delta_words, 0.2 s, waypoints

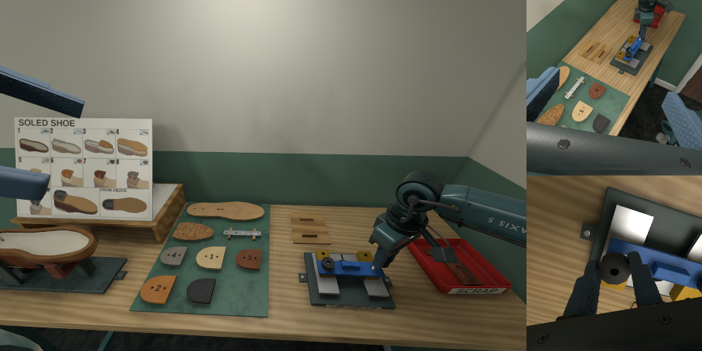R 289 430 301, 1 100 1, -89 2 -46, 31. L -188 66 170, 72 56 42, 35 23 -91, 110. Base. Camera 532, 0 54 84, 100 0 0

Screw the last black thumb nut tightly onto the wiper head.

R left 11 down 3 ccw 3 close 31 L right 0 B500500500
